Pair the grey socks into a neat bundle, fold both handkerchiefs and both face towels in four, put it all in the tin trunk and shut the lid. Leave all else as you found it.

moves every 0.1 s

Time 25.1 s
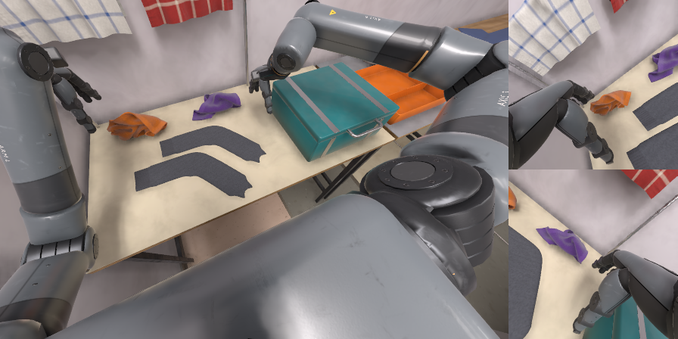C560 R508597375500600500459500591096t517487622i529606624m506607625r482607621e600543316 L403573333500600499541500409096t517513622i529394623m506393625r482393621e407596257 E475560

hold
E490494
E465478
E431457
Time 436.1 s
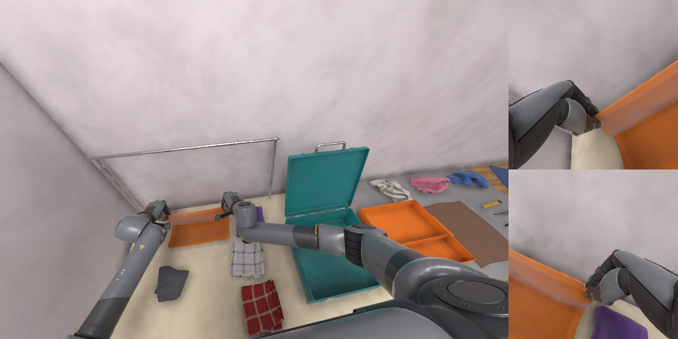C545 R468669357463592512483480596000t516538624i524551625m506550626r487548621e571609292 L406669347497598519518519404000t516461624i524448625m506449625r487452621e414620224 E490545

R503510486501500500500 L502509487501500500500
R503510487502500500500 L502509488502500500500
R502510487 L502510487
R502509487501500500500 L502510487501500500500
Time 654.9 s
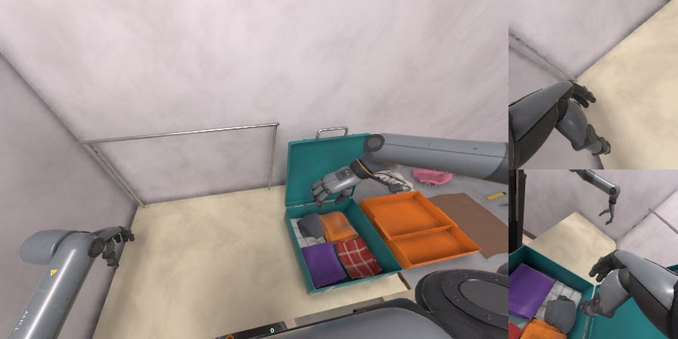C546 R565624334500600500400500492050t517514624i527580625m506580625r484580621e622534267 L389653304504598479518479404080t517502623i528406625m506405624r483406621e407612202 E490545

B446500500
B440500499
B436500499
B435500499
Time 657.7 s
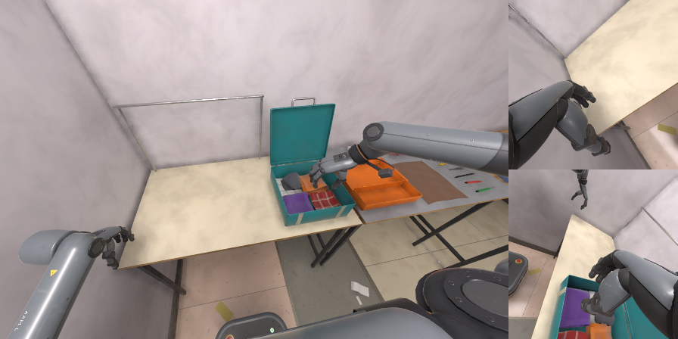C545 R564617348500600500402500521044t517518624i526577625m506578624r485578621e621536272 L389653304504598480518479404080t517502623i528406625m506405624r483406621e407612203 E490545

R499488524500515500500t500504500i500497500m500498500r500498500
R498488524500515500500t500499500i500501500m500501500
R498488524501515500500t500504500i500498500m500499500r500498500
R499487525502515500500t500498500i500499500m500498500
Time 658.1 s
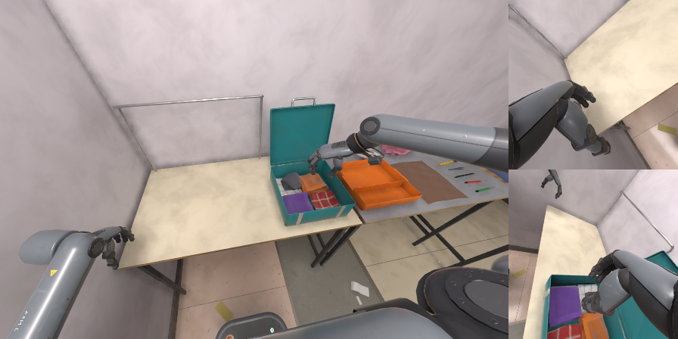C545 R563612359500600499409500542039t517520623i526575624m506577624r485576621e620537274 L389653304504598480518479404080t517502623i528406625m506405624r483406621e406612204 E490545

R500485525502515501500t500499500
R500484525502515502500r500499500
R500483525502515502500i500499500m500499500r500499500
R500483526502515502500t500503500i500498500
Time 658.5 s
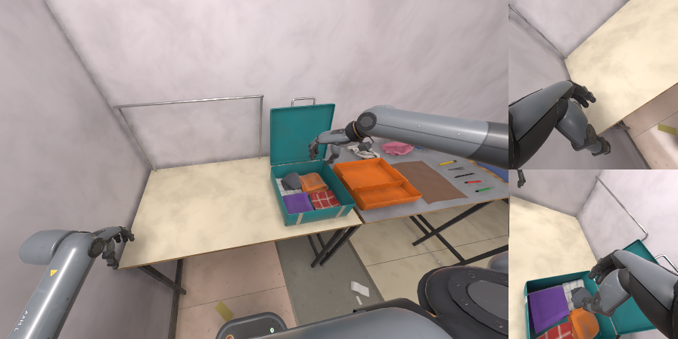C545 R563605371498600502423497563038t517520623i526574625m506574624r485574621e620538277 L389653304504598480518479404080t517502623i528406625m506405624r483406621e406612204 E490545

R500484526502515502500t500501500i500499500m500499500r500499500
R500484525502514502500t500503500i500499500
R500484525502515501500t499500500m500499500r500499500
R500484525502515501500t500502500i500499500r500499500
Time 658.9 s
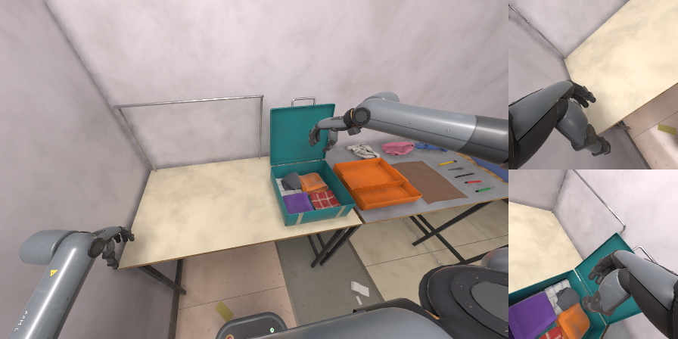C545 R563598382496600505438494579034t517522623i526572624m506573624r485573621e618540281 L389653304504598480518479404080t517502623i528406625m506405624r483406621e406612204 E490545

R500483525502515502500t500506499i500496500m500499500r500498500
R500481527505513503500t501500500i500500501m500501500e495500509
R499480528509510504500t500503500i500498500m500499500
R499479528511510504500t500498501i500501500m500498501r500499500
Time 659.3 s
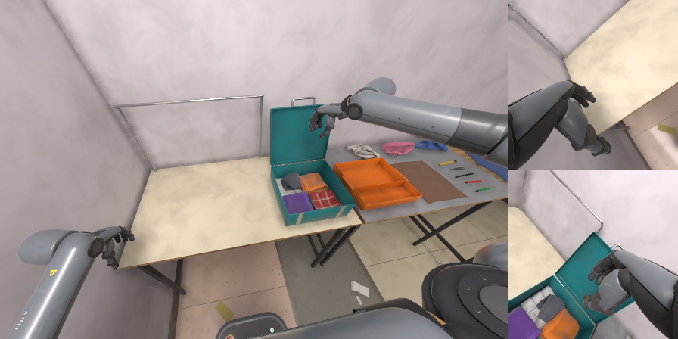C545 R563590394494599513455485588031t517524623i526571625m506573624r485571621e616540285 L389653304504598480518479404080t517502623i528406625m506405624r483406621e406612204 E490545

R499479528511510504500t500499500i500499499m500498500r500499500
R499478529511510504500m500498500r500499500
R499479529511509504500t500501500i500499500m500498500r500498500
R499479529511510504500t500504500i500499500m500499500r500499500
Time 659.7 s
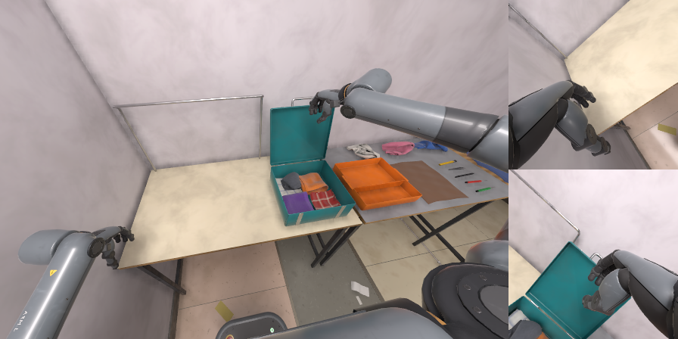C545 R563580407491595530469469590030t517524623i526570624m506570624r485570621e614543290 L389652304504598480518479404080t517502623i528406625m506405624r483406621e406612204 E490545

R499480529511509504500t500501500m500498500r500499500
R498484531513507504500t500501500r500499500
R498489534514504504500t500505499i500497500m500498500
R497492536515502503500t499500500i500501500m500499500r500499500
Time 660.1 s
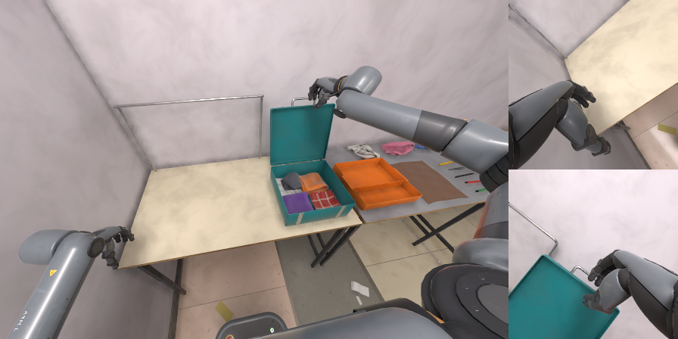C545 R562573422489588547481452585025t517527623i525568624m506568624r485569621e610549297 L389652304504598480518479404080t517502623i528406625m506405624r483406621e406612204 E490545

R497493536515502503500t500503500i500499500m500499500r500499500
R497493535515503503500t500498500r500499500
R497493533514503503500t500501500
R498496520509501502500t500498500
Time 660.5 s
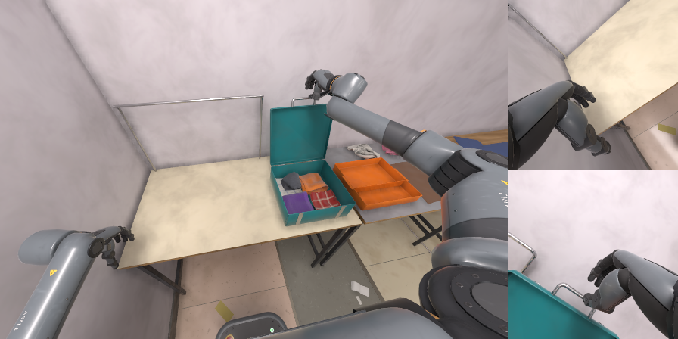C545 R560569437488575565486434574024t517528623i525567624m506567624r486568621e600561305 L389652304504598480518479404080t517502623i528406625m506405624r483406621e406612203 E490545

R500499507
hold
hold
hold
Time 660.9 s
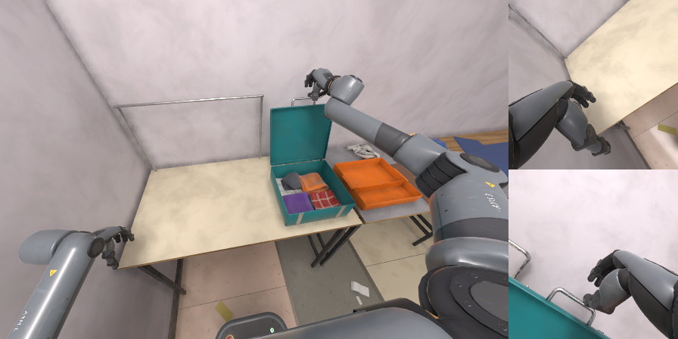C545 R560569439487573567487432572025t517526623i525567624m506567624r486568621e599563306 L389652304504598480518479404080t517502623i528406625m506405624r483406621e406612204 E490545

hold
R497507504t500501500r500499500
R494512508t500505500i500498500m500499500
R493515509t500500501i500501500m500499500
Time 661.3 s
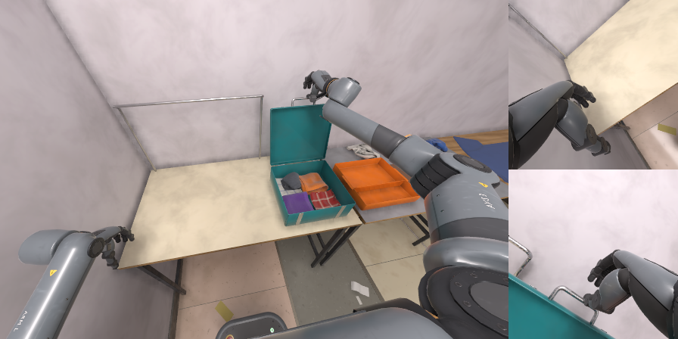C545 R559572441487573567487432572023t517528623i525567624m506567624r486567621e597565307 L389652304504598480518479404080t517502623i528406625m506405624r483406621e406612204 E490545

R494514509t500504500i500498500m500498500
R496512508t500499500i500499500m500499500
R497509508
R498508508
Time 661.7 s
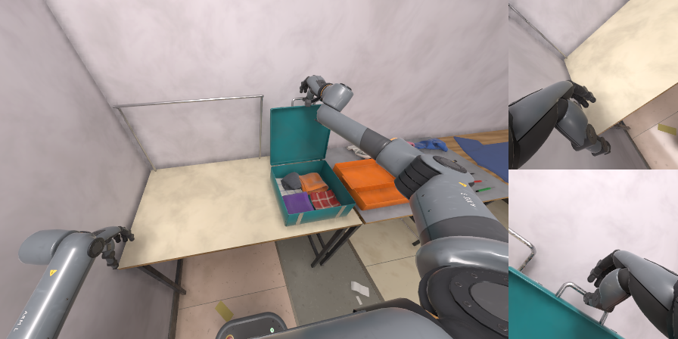C545 R557576444487573567487432572020t517529623i525566624m506566624r486567621e592568310 L389653304504598480518479404080t517502623i528406625m506405624r483406621e406612203 E490545

R499508507
R499508507
R499507507
R499505505
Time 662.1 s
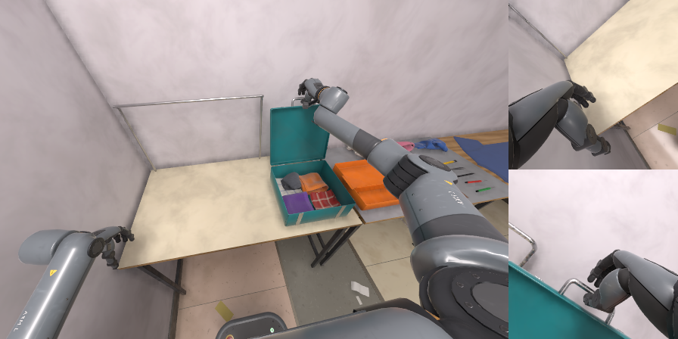C545 R557580447487573567486432572022t517528623i525566624m506566624r486567621e588569312 L389653304504598480518479404080t517502623i528406625m506405624r483406621e406612204 E490545

hold
hold
R500499499
hold
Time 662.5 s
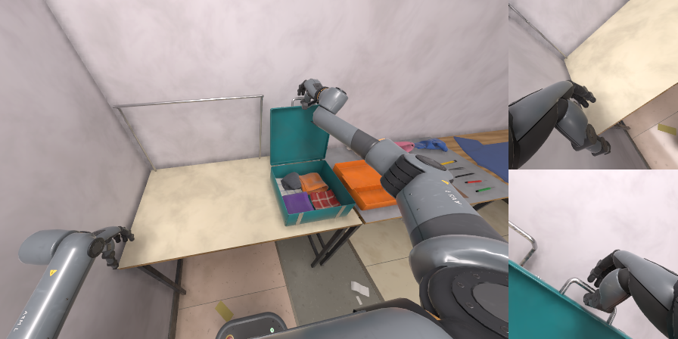C545 R556581448487573567487432572022t517528623i525566624m506566624r486567621e587569312 L389653304504598480518479404080t517502623i528406625m506405624r483406621e406612204 E490545

R500501501
R500503502
R499504503
R500503503t500502500i500499500m500497500r500497500
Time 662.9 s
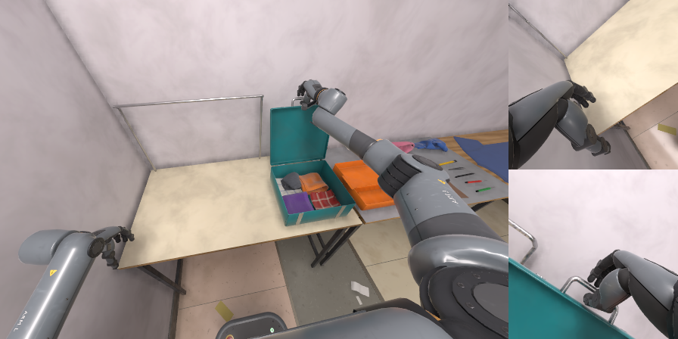C545 R556582449487573567487432572021t517528623i525566624m506566624r486567621e586570313 L389653304504598480518479404080t517502623i528406625m506405624r483406621e406612204 E490545

R500502501i500501500m500499500r500496500
R500502499t501507498i500497499m500498499r500495500
Rt500504500i500497500m500496500r500496500
R500501499r500495500
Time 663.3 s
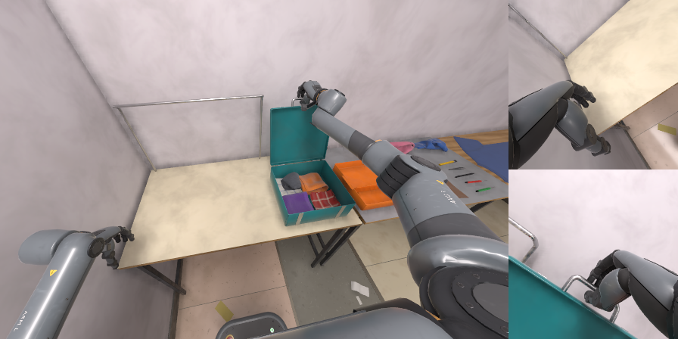C545 R556583449487573567486432572013t517533623i525563624m506562624r486561621e585570313 L389653304504598480518479404080t517502623i528406625m506405624r483406621e406612204 E490545

R500501499i500498501m500496501r500495500
R500502499t500503500i500497500m500495500r500495500
Rt500504500i500496500m500495500r500495500
Rt500504500i500495500m500494500r500495500
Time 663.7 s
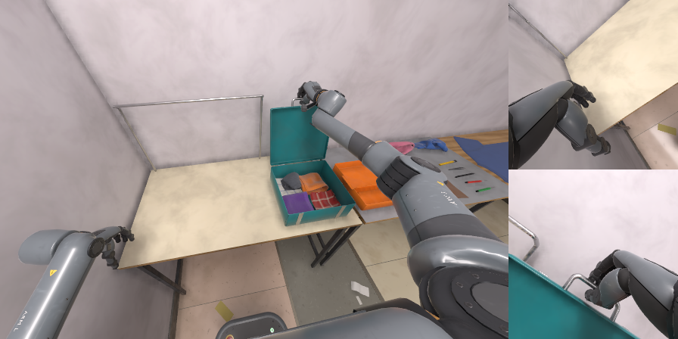C545 R556583449487573567487432572006t517536623i525560624m506556625r487555621e585571312 L389653304504598480518479404080t517502623i528406625m506405624r483406621e406612204 E490545

Rt500504500m500495500
Rt500504500i500495500m500496500
Rt500504500i500495500
Rt500499500i500495500
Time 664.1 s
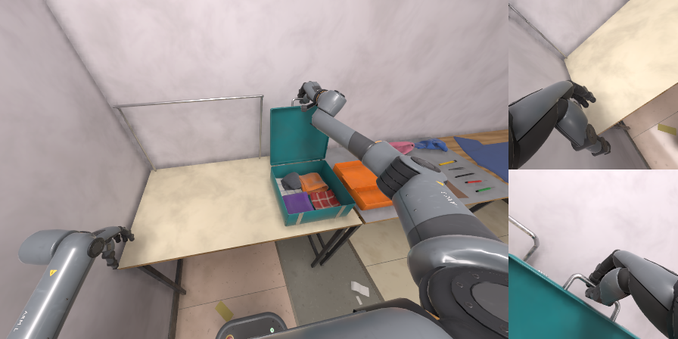C545 R556583449487573567487432572000t517538624i524554625m506551625r487553621e585571312 L389653304504598480518479404080t517502623i528406625m506405624r483406621e406612204 E490545

Rt500505498i500498499m500498499r500498499
Rt501513495i500495497m500496498
Rt502520492i499492496m500495497r500497499
R501497496i499492496r500497499
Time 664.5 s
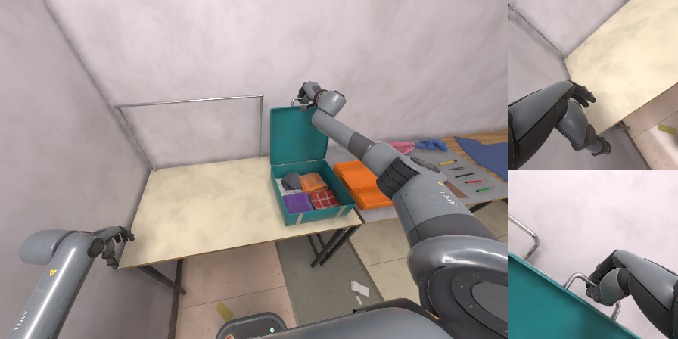C545 R556584448487573567486432572000t517541622i524552623m506549624r487551621e585571312 L389653304504598480518479404080t517502623i528406625m506405624r483406621e406612203 E490545

R501496493m500496498
R502494488499501500500r500497499
R503493483e520495490
R504493479499500499500e524492487
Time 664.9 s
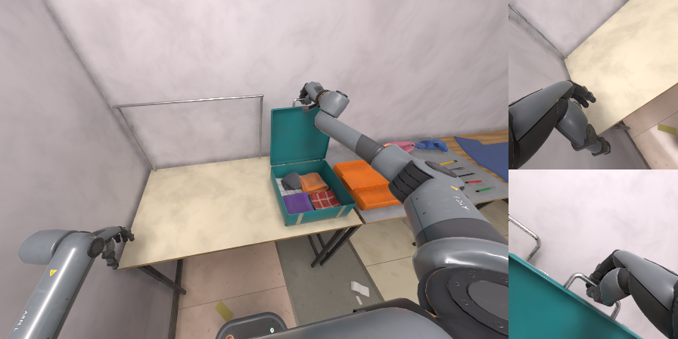C545 R557583443488574566487433573000t516541622i524551623m506549624r487551621e591571309 L389653304504598480518479404080t517502623i528406625m506405624r483406621e406612203 E490545

R505493477498500499500t503517493r500497499e524492486
R505493473497500500500
R506494470497500500500
R506494468497500499500r500497498
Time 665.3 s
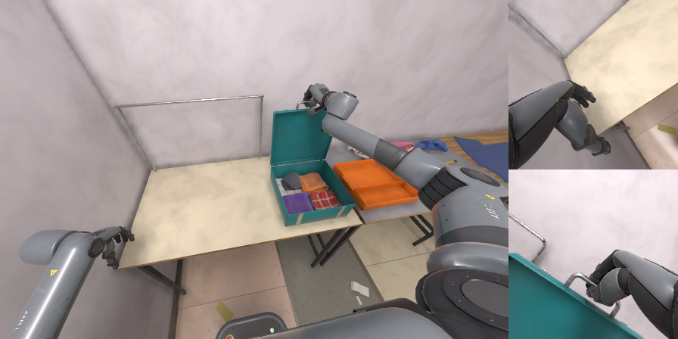C545 R559581433489576564486435575000t517542622i524551623m506549624r487550621e602569301 L389653304504598480518479404080t517502623i528406625m506405624r483406621e406612203 E490545

R506495468497500499500
R506496468497500500500
R506497469497500500500r500498499
R506499469497499499500
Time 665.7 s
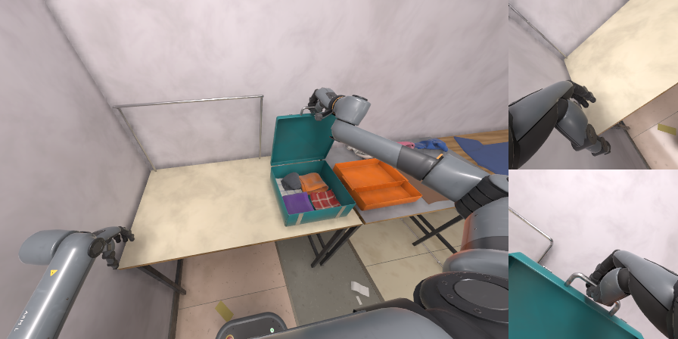C545 R562581419489579560486439578000t517541622i524551623m506549623r487550620e611565292 L389653304504598480518479404080t517502623i528406625m506405624r483406621e406612203 E490545

R506500469497500499500
R506501468497500500500
R506502468497500500500r500499500
R505503469497500499500e513482479
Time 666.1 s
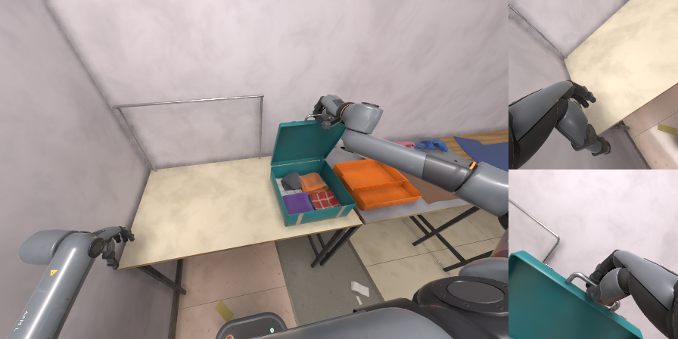C545 R564583407489581557485442580000t517542622i524551623m506549623r487550621e618560282 L389653304504598480518479404080t517502623i528406625m506405624r483406621e406612203 E490545

R505504470497500499500r500498499e512480480
R505506469497500500500r500497499e510481478 Le499501500
R505508469497500500500e509481478 Le499499500
R506509470497500500500
